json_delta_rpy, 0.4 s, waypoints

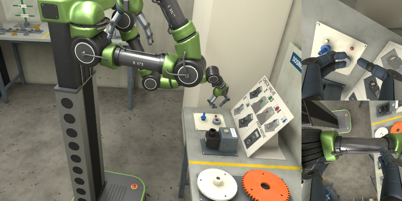R 237 -243 1490, 0 0 -100, 100 0 0, 126, tips 0 -75 146, 12 74 147, -12 74 147. L 632 275 930, 0 0 -100, 88 48 0, 22, tips 0 20 129, 12 -19 131, -12 -19 131. Base. Camera 481 -1117 1802, -15 83 -53, 98 20 3

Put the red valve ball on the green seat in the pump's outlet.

{"right": {"position": {"x": -0.2, "y": -0.7, "z": -0.1}, "thumb": {"thumb_x": 0.0, "thumb_y": -0.3, "thumb_z": -0.1}}, "left": {"position": {"x": 2.2, "y": 2.9, "z": -74.5}, "rotation": {"roll": 0.3, "pitch": -0.1, "yaw": 0.6}, "thumb": {"thumb_x": 0.0, "thumb_y": -0.6, "thumb_z": -0.1}, "index": {"index_x": 0.0, "index_y": -0.1, "index_z": -0.1}, "middle": {"middle_x": 0.0, "middle_y": -0.1, "middle_z": -0.1}}, "base": {"forward": -0.2, "left": -0.1, "turn_left": 0.0}}
